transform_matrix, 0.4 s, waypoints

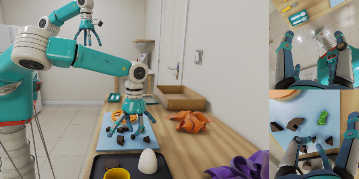R 474 -560 40, 1 0 -100, 18 -98 0, 18, tips 0 -16 123, 96 0 108, 0 16 123, -96 0 108. L 416 -51 344, 0 0 -100, 0 -100 0, 126, tips 0 73 123, 73 0 123, 0 -73 123, -73 0 123. Base. Camera 229 -1073 332, 42 88 -24, 90 -43 2
right matrix: 0.983 0.183 0.006 0.474 0.183 -0.983 0.001 -0.560 0.006 0.000 -1.000 0.040; gripper: 0.018; thumb: 0.000 -0.016 0.123; index: 0.096 0.000 0.108; middle: 0.000 0.016 0.123; ring: -0.096 0.000 0.108
left matrix: 1.000 0.000 -0.001 0.416 0.000 -1.000 -0.001 -0.051 -0.001 0.001 -1.000 0.344; gripper: 0.126; thumb: 0.000 0.073 0.123; index: 0.073 0.000 0.123; middle: 0.000 -0.073 0.123; ring: -0.073 0.000 0.123
base: 0.000 0.000 0.000

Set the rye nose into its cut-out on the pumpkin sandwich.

right matrix: 0.983 0.184 0.007 0.474 0.184 -0.983 0.000 -0.560 0.007 0.001 -1.000 0.028; thumb: 0.000 -0.015 0.123
left matrix: 1.000 0.000 0.000 0.416 0.000 -1.000 -0.001 -0.051 0.000 0.001 -1.000 0.344
